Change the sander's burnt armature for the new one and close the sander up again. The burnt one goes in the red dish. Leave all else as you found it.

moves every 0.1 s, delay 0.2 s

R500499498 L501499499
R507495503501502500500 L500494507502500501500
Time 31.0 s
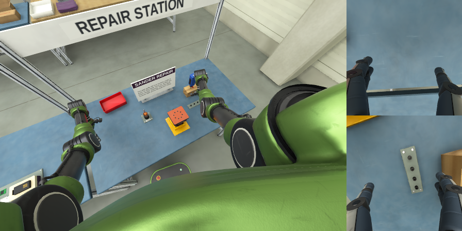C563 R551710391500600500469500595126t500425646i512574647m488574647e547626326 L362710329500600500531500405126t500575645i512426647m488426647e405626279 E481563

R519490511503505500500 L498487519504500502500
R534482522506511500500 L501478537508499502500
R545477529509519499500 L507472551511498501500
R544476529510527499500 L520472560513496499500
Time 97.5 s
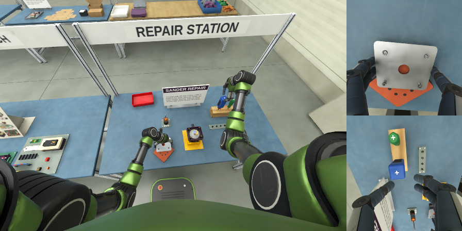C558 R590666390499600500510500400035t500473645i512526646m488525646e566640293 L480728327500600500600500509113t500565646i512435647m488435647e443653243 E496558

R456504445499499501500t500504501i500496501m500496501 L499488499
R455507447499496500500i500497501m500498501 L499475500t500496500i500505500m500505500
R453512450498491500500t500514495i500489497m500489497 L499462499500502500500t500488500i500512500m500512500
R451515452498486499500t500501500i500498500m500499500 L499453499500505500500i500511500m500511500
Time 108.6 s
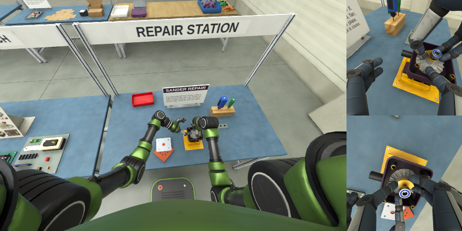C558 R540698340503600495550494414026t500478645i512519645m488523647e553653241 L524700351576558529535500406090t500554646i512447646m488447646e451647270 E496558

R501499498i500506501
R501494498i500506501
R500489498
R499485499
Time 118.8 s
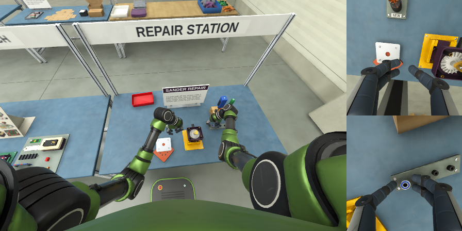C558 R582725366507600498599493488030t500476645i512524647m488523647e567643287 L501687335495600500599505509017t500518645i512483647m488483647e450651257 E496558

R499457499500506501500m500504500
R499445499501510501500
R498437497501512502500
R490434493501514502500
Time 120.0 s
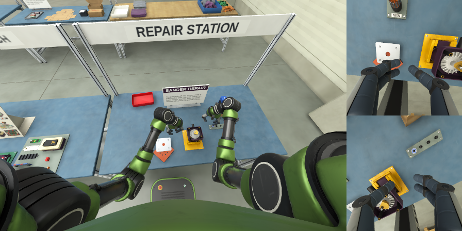C558 R560688352504600499594496467040t500471645i512528647m488528647e556652263 L501687335495600500599505509017t500518645i512483647m488483647e450651258 E496558

R471503480500481501500
R475503483500477501500
R477503484500476501500
R478502485499478501500
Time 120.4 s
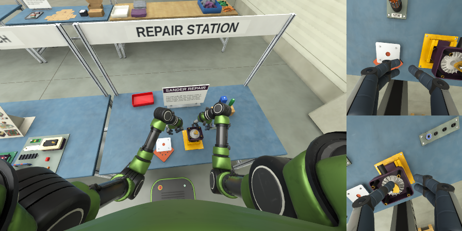C558 R547689344504600500599496484040t500471645i512528647m488528647e553652257 L501687335495600500599505509017t500518645i512483647m488483647e450651258 E496558

R481502487499481501500
R488501491500487500500
R494501495
R498500497500498500500
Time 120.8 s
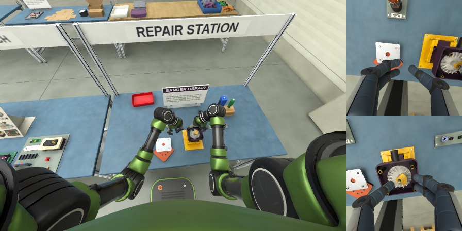C558 R540690339503600500600497509040t500471645i512528647m488528647e553652256 L501687335495600500599505509017t500518645i512483647m488483647e450651258 E496558

hold
hold
hold
hold
hold
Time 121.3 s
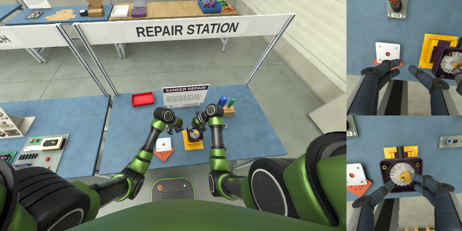C558 R539690339503600500599497513040t500471645i512528647m488528647e553653256 L501687335495600500599505509017t500518645i512483647m488483647e450651258 E496558

hold
R501506500500499500500t500501500m500499500
R501513500500498500500
R501516500
R500514499
R500512499
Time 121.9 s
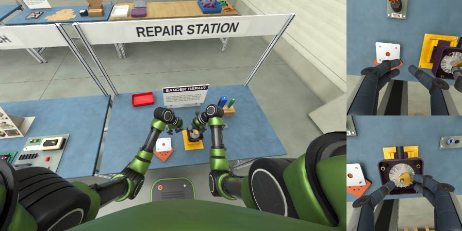C558 R539693339503600500599497514039t500472645i512528647m488527647e553653256 L501687335496600500599505509017t500518645i512483647m488483647e450651258 E496558

R500510499
R500507499
hold
hold
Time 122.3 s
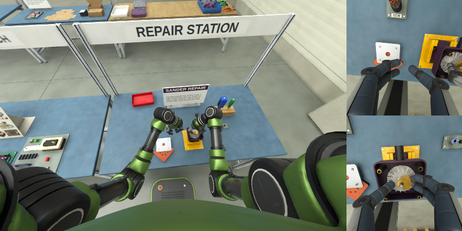C558 R539697339503600500599497514038t500472645i512528647m488527647e553653256 L501687335495600500599505509017t500518645i512483647m488483647e450651258 E496558

Rt500504500i500495500m500495500
R499499499i500494500
Rt500505500i500494500m500495500
Rt500504500i500494500m500495500
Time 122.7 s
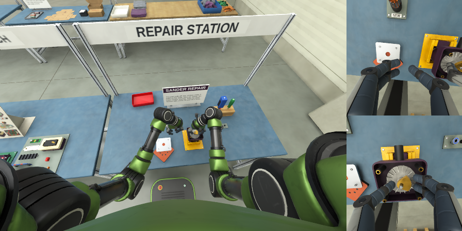C558 R540698339503600500599497514034t500474645i512525647m488525647e553653256 L501687335495600500599505509017t500518645i512483647m488483647e450651258 E496558

Rt500504500i500494500m500495500
Rt500505500i500494500m500495500
Rt500499500i500499499m500494500
Rt500509497i500492497m500493498
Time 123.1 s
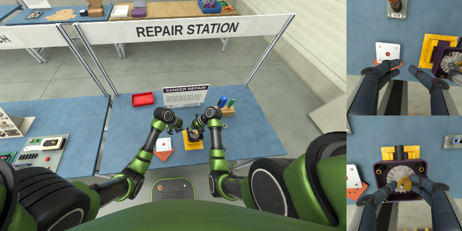C558 R539698339503600500599497514024t500478646i512519648m488519647e553653256 L501687335495600500599505509017t500518645i512483647m488483647e450651258 E496558

Rt500519492i500484494m500486494
Rt500524490i500482493m500484493
Rt500518493i500486495m500487495
Ri500485495
hold
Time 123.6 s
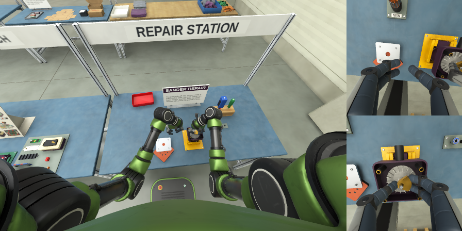C558 R539698339503600500599497514021t500479645i512518647m488517647e553653255 L501687335495600500599505509017t500518645i512483647m488483647e450651258 E496558

Rm500487495
R500498499
R500494499
R500489499
R499485499
R500482499
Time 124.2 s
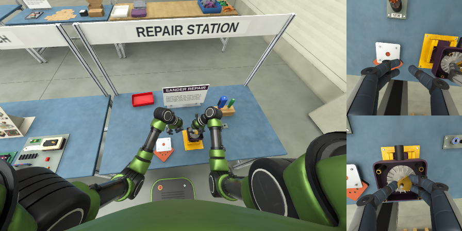C558 R539697339503600500599497514021t500479645i512518647m488518647e553653256 L501687335495600500599505509017t500518645i512483647m488483647e450651258 E496558

R503480500500502500500
R509478500500504500500
R522484502500510500500
R534492504500516500500
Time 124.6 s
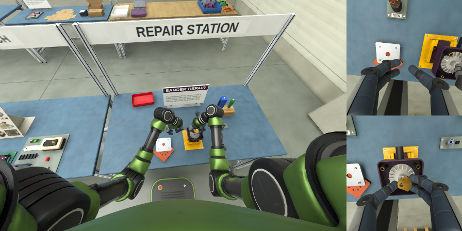C558 R540692339503600500599497514021t500479645i512518647m488518647e553652256 L501687335496600500599505509017t500518645i512483647m488483647e450651258 E496558

R542498506500521500500
R545500507500523500500
R545501507500523500500
R545501507500522499500 L501500499
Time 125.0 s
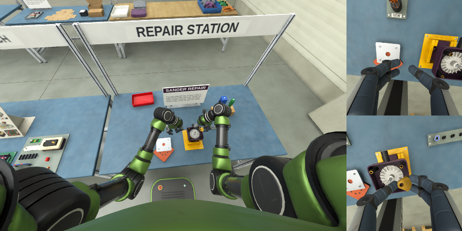C558 R551688341502600500600498494021t500479645i512518647m488518647e554652257 L501687335496600500599504509017t500518645i512483647m488483647e450651258 E496558

R545501507500522499500t500518493i500484494m500486494 L512500500
R544500507500522499500t500517493i500485494 L525500502
R541500506500520499500t500517494m500487495 L541500503
R534501505500517499500 L553501504500500501500
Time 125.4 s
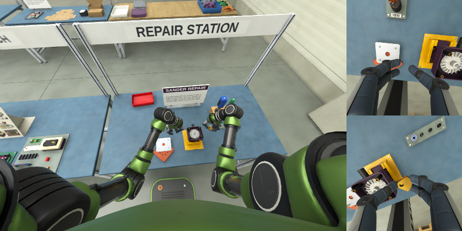C558 R567689344502600499595498468021t500479645i512518647m488517646e557652259 L503687335495600500599505509017t500518645i512483647m488483647e452651259 E496558

R522500503501511500500 L559501504
L560501504
R502499499 L553502504
R499499498500500499500 L544503503
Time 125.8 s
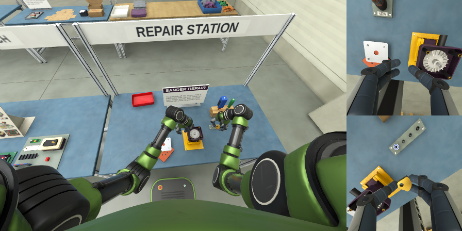C558 R578689345502600498587497452021t500479645i512518647m488518646e558652260 L518688337494600499599506509017t500518645i512483647m488483647e458648264 E496558

L533504502
L524505501
L514504500
L507502500
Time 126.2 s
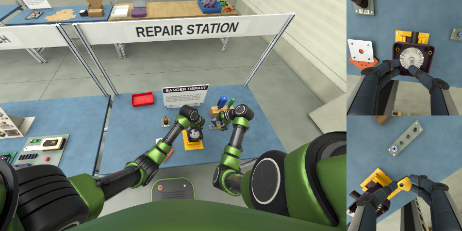C558 R578689345502600499587497450021t500479645i512518647m488518646e558652260 L534689338494600499599506509017t500518645i512483647m488483647e466645270 E496558

L501500499
hold
hold
hold
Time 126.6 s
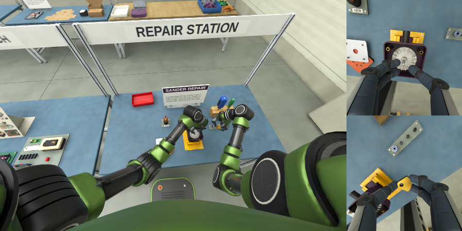C558 R578689345502600499587497450021t500479645i512518647m488518646e558652260 L539690339494600499599506509017t500518645i512483647m488483647e469643272 E496558

hold
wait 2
L498507499
L498515499
L498521499
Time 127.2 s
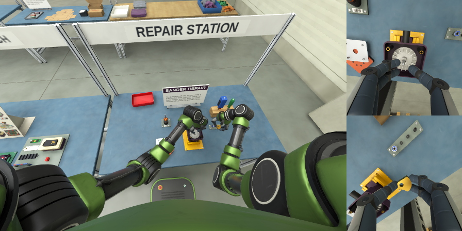C558 R578689345502600499587497450021t500479645i512518647m488518646e558652260 L539691339494600500599506509017t500518645i512483647m488483647e468644271 E496558

L498520499
L498516499
L499512499
hold
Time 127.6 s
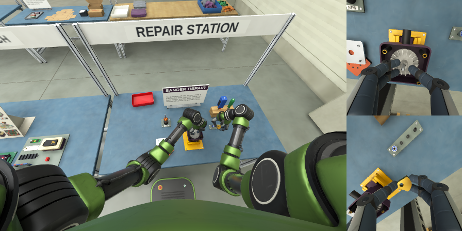C558 R578689345502600499587497450021t500479645i512518647m488518646e558652260 L538697339494600499599506509017t500518645i512483647m488483647e468644271 E496558

hold
hold
Lt500496500i500504500m500504500
Li500505500m500505500
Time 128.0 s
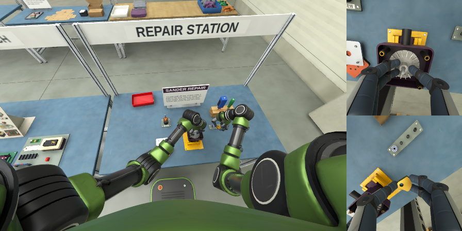C558 R578689345502600499587497450021t500479645i512518647m488518646e558652260 L538699339494600499599506509017t500518645i512483647m488483647e468644271 E496558

Lt500495500i500505500m500505500
Lt500501500i500506500m500506500
Lt500498499i500502499m500502499
Lt500494498i500504498m500504498
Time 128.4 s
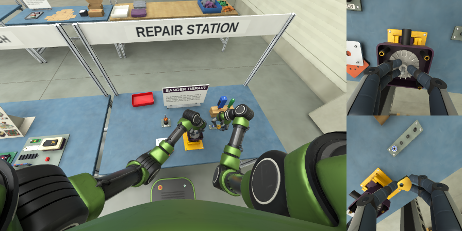C558 R578689345502600499587497450021t500479645i512518647m488518646e558652260 L538699339494600499599506509011t500515646i512487647m488487647e468644271 E496558

Lt500492497
Lt500492497i500504498m500504498
Lm500505498
L499496499t500494498i500505498
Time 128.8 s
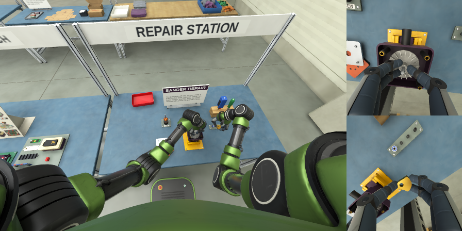C558 R578689345502600499587497450021t500479645i512518647m488518646e558652260 L538699339494600499599506509009t500513645i512488647m488488647e468644271 E496558

L499491499t500496499i500504499
L499484499t500497499i500503499m500504499
L499479499
L499476498t500496499
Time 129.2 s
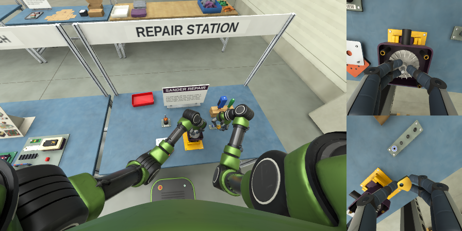C558 R578689345502600499587497450021t500479645i512518647m488518646e558652260 L538697339494600499599506509009t500513645i512488647m488488647e468644271 E496558

L499476498
L499482498
hold
hold
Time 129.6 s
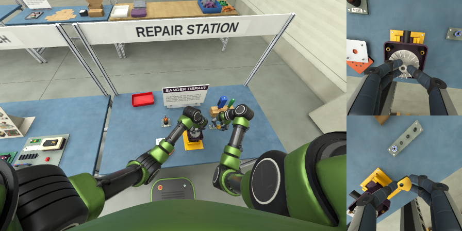C558 R578689345502600499587497450021t500479645i512518647m488518646e558652260 L538689339495600500599505509009t500514645i512488647m488488647e468644271 E496558

hold
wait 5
L490499489
L481500477
L470500464
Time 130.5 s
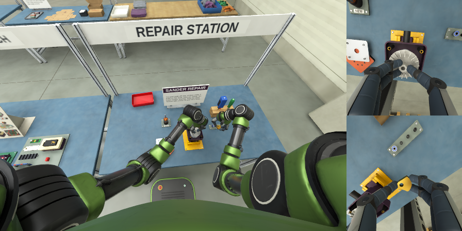C558 R578689345502600499587497450021t500479645i512518647m488518646e558652260 L538689339494600499599506509009t500514645i512488647m488488647e468644271 E496558

L464499457
L461499453
L460501452t500495498
L461508453500500500500t500494498i500504499m500505498
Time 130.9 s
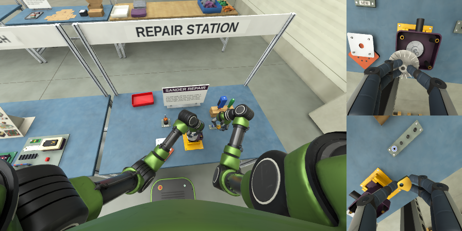C558 R578689345502600499587497450021t500479645i512518647m488518646e558652260 L530689329495600500599505509009t500514645i512488647m488488647e461648262 E496558

L464517456
L470533464m500506498
L477547472t500496499i500503499m500504499
L484558481
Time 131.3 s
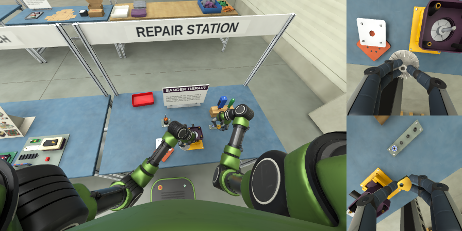C558 R578689345502600499587497450021t500479645i512518647m488518646e558652260 L517691314495600500599505509008t500513645i512488647m488488647e448653247 E496558

L490561487
L494557493m500504498
L497551496t500495498m500505498
L498538498i500504499
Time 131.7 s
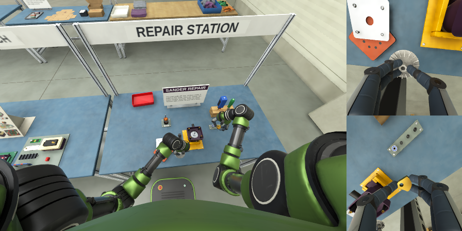C558 R578689346502600499587497450021t500479645i512518647m488518646e558652261 L511709306495600500599505509009t500513645i512488647m488488647e441653239 E496558

L499526499t500494497i500505498m500505498
L499516499
L499511499t500497499i500503499m500503499
L500507499t500499500i500501500m500501500
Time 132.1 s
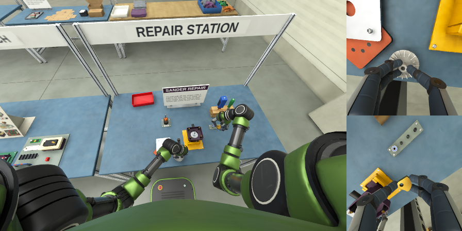C558 R578689345502600499587497450021t500479645i512518647m488518646e558652260 L510725305494600500599506509008t500513645i512488647m488488647e441653239 E496558

Lt500501500i500499500m500499500
Lt500502500i500497500m500498500
Lt500503500i500496500m500496500
Lt500504500i500495500m500495500
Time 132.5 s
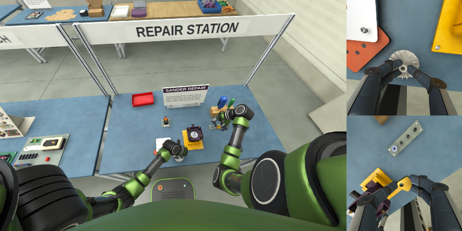C558 R578689345502600499587497450021t500479645i512518647m488518646e558652260 L510727305495600500599505509010t500514645i512487647m488487647e441653239 E496558

Lt500505500
hold
Lt500504501i500497500
Lt500504501m500498500
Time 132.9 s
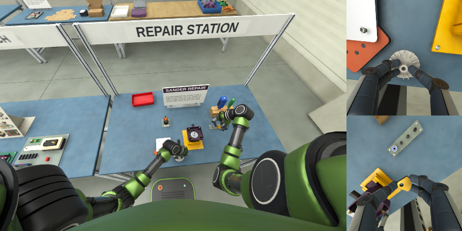C558 R578689345502600499587497450021t500479645i512518647m488518646e558652260 L510727305495600500599505509017t500517645i512484647m488484647e441653239 E496558

L499499499
L499494499m500497500
L499486499t500504501i500497501
L499474499t500501500i500499500
L499464499t500498500m500500501
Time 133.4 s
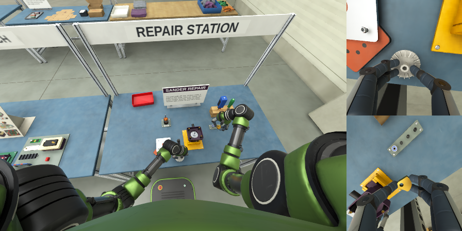C558 R578689345502600499587497450021t500479645i512518647m488518646e558652260 L510725305495600500599505509024t500522646i512481647m488481646e441653239 E496558

L501453500i500501500m500501500
L503445503
R499499499 L506440507
L509441512
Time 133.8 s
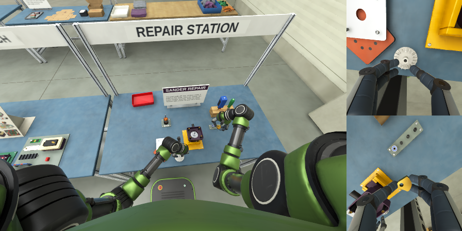C558 R578689345502600499587497450021t500479645i512518647m488518646e558652260 L510713305495600500599505509022t500520646i512481647m488481647e440653238 E496558

L515450519
L522461526
L528476533
L531488537
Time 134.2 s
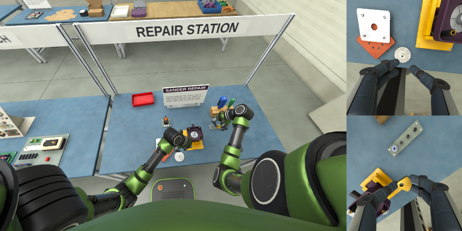C558 R578689346502600499587497450021t500479645i512518647m488518646e558652260 L515693312495600500599505509021t500520646i512481647m488481647e446653245 E496558

L532496539
L532499539
L532500538
L531500537
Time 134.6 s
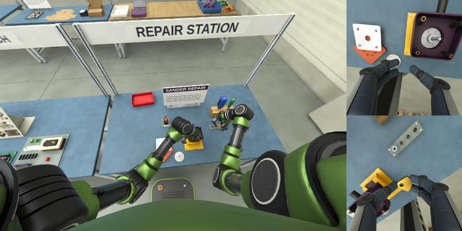C558 R578689345502600499587497450021t500479645i512518647m488518646e558652260 L526690325494600499599506509021t500520646i512482647m488481647e457650258 E496558

L527500533
L522499527
L513499516
hold
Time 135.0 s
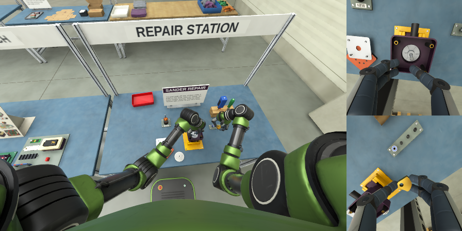C558 R578689345502600499587497450021t500479645i512518647m488518646e558652260 L535691335494600499599506509021t500520646i512482647m488481647e465646267 E496558

hold
hold
hold
hold
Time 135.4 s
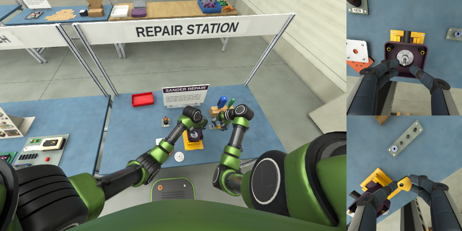C558 R578689345502600499587497450021t500479645i512518647m488518646e558652260 L538691338495600500599505509021t500520646i512482647m488481647e468644271 E496558

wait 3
L499507499
L499516499500499499500
L499523499
L499524500
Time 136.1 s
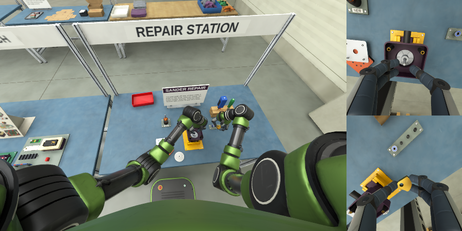C558 R578689345502600499587497450021t500479645i512518647m488518646e558652260 L538691339495600500599505509021t500520646i512482647m488481647e468644271 E496558

L499522500
L499520499
L499517499
L500512499
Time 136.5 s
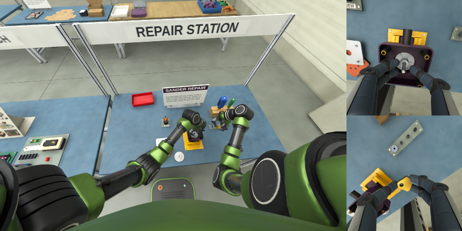C558 R578689345502600499587497450021t500479645i512518647m488518646e558652260 L538699339495600499599505510021t500520646i512482647m488481647e468644271 E496558

L499507499
hold
hold
Lt500497500i500503500m500504500
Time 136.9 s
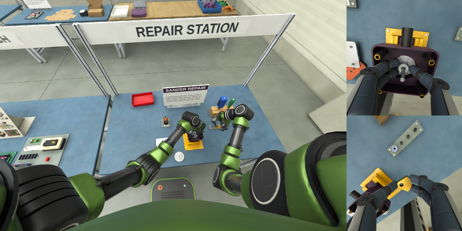C558 R578689345502600499587497450021t500479645i512518647m488518646e558652260 L538704339496600500599504510019t500518645i512482646m488482646e468644271 E496558

Lt500496500i500504500
Lt500501500i500504500m500504500
Lt500499500i500501500m500501500
L499500498t500495498i500503498m500504498
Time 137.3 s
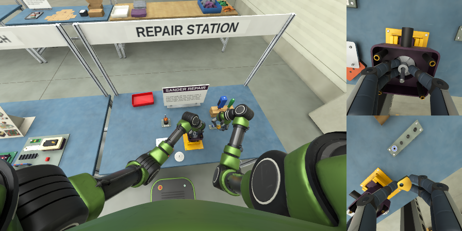C558 R578689345502600499587497450021t500479645i512518647m488518646e558652260 L538704339496600500599504510015t500516645i512484646m488484647e468644271 E496558

Lt500491497i500506498m500506498
Lt500490496i500507497m500507497
Lm500508497
L499499499
